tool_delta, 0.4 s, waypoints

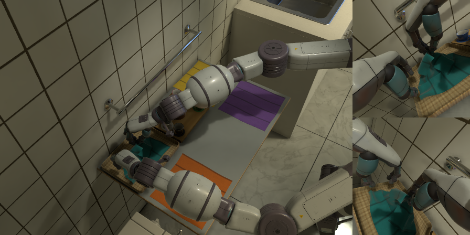R -196 1163 815, -21 98 1, -98 -21 3, 0, tips 21 51 151, 30 69 154, 6 67 153. L -228 1194 696, -18 97 15, 73 24 -64, 45, tips 21 -25 154, 30 -90 155, 6 -90 155. Base. Camera 1278, -2 78 63, 100 2 0

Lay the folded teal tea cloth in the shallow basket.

R496504499498500500500t501505499i499495498m500500500 L498500493497500501501t500500500i500500500m500500500 B500500500
